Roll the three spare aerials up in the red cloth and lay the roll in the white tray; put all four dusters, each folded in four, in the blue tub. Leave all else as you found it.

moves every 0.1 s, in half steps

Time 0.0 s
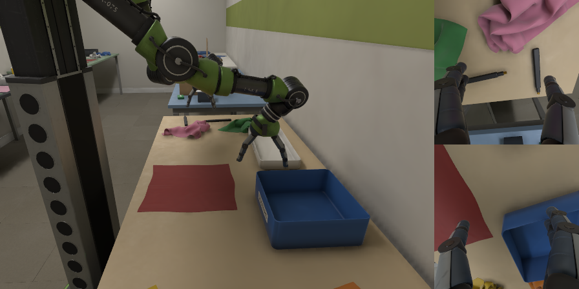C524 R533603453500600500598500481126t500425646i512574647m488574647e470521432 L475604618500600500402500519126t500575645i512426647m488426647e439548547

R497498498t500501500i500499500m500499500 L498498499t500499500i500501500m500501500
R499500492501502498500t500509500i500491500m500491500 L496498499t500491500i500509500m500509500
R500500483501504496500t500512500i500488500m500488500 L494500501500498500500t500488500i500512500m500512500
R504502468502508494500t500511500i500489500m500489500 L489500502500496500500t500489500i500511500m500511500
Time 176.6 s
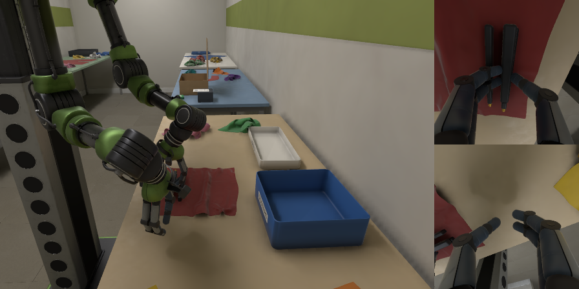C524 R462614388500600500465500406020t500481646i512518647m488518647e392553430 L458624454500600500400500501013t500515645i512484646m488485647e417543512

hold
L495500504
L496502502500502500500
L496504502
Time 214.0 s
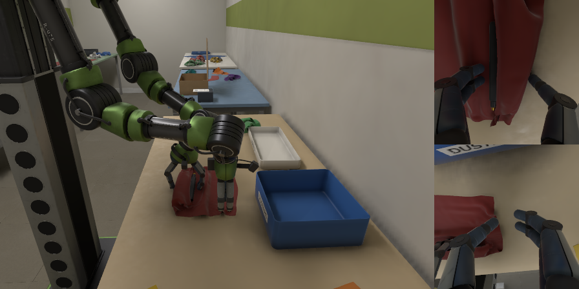C524 R501614411500600500498500400026t500478646i512521647m488521647e419548421 L470627455500600500400500499071t500544646i512457647m488457647e427537507

L492498501t500489500i500511500
L490498503t500496499i500503499m500503499
L490498503t500486497i500511498m500511498
L490500503t500496499i500503499m500503499
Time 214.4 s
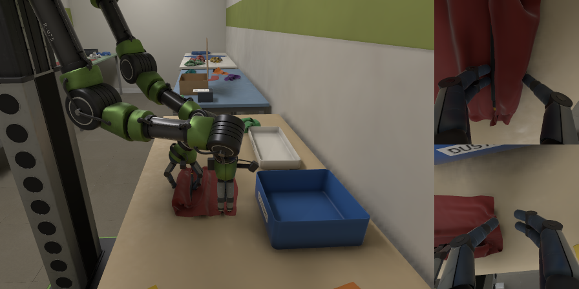C524 R501614411500600500498500400026t500478646i512521647m488521647e419548421 L468627455500600500400500499052t500534645i512465646m488466646e426538507

L492498501t500488498i500510499m500510499
L490498500t500501501i500501501m500501501
L490498500
L489500502
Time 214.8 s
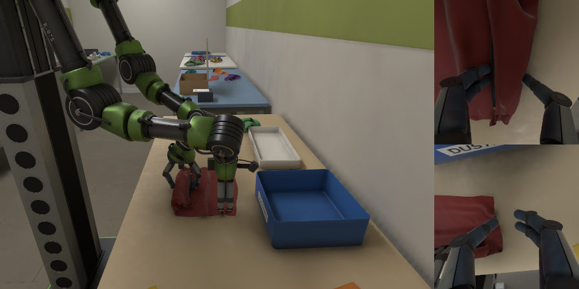C524 R501614411500600500498500400026t500478646i512521647m488521647e419548421 L467627455500600500400500499053t500536646i512465647m488465647e425539508

hold
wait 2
Li500502499
hold
hold
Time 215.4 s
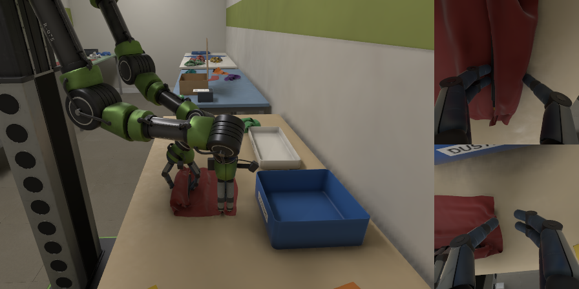C524 R501614411500600500498500400026t500478646i512521647m488521647e419548421 L467627455500600500400500499053t500536646i512466647m488466647e424539508

L500482503t500505500i500496500m500496500
L505464504t500506500i500495500m500495500
L508452506i500495500
L510452507t500502500
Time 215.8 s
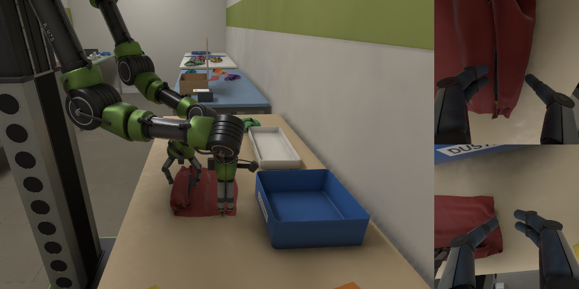C524 R501614411500600500498500400026t500478646i512521647m488521647e419548421 L468622455500600500400500499063t500541646i512462646m488461647e423540509

L505466506t500499500i500499500
L502482504t500499500
hold
hold
hold
